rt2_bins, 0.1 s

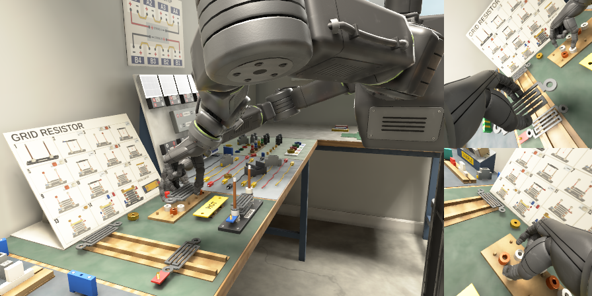R 586 41 52, -13 32 -94, 93 37 0, 28, tips 13 11 105, 13 68 106, 5 37 62, -8 34 55, -18 33 50. L 443 222 158, 0 1 -100, -100 1 0, 34, tips 13 -15 105, 20 -62 105, 5 -62 105, -9 -36 47, -17 -32 45. Base. Camera 133 766 378, 38 -90 -22, -92 -38 -2

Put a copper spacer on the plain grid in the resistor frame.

0 128 128 128 128 128 128 165 128 128 128 128 128 128 128 128 128 128 128 128 128 128 128 128 128 128 128 128 128 193 128 128 128 128 128 128 128 128 128 128 128 128 128 128 128 128 128 128
